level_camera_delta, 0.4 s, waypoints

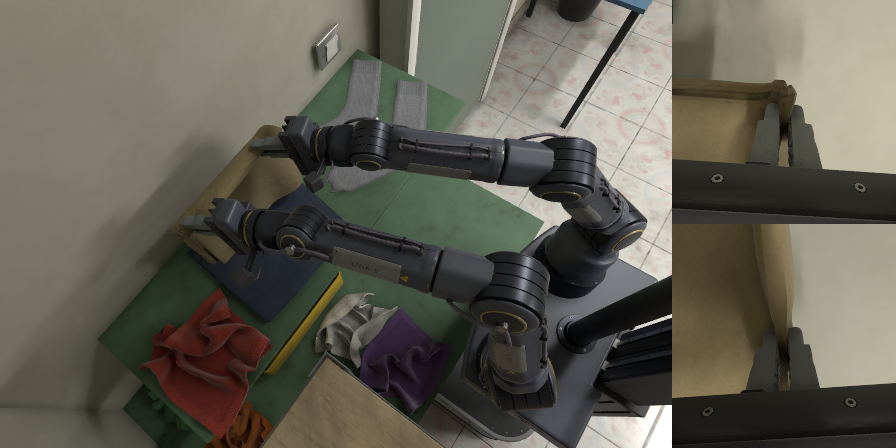R -210 690 463, -94 27 21, -23 -96 17, 7. L -322 689 308, -94 27 21, -23 -96 17, 7. Base. Camera 2070, -9 91 40, 100 10 0

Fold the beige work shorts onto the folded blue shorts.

R461507508505499507498 L460508507505498507498
